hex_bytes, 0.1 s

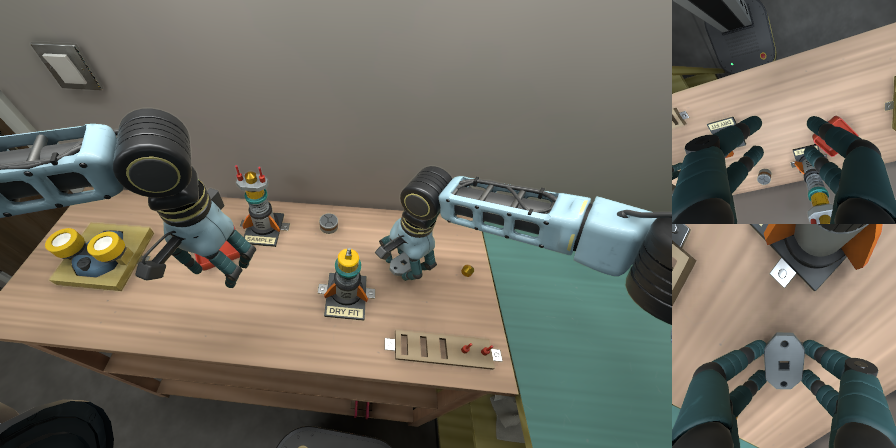R 148 593 350, 0 100 0, -59 0 80, 36, tips 19 -25 130, 19 27 131, -19 26 131, -19 -26 131. L -182 428 249, 0 100 0, -93 0 38, 46, tips 19 31 131, 19 -31 131, -19 -31 131, -19 31 131. Base. Camera 1483, 0 79 61, 100 0 0

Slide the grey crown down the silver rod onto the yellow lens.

88D8116EA7FD801909CFE800800800800800800800800800800800800800800800800800800979800800800800800800800800800800800800800800800
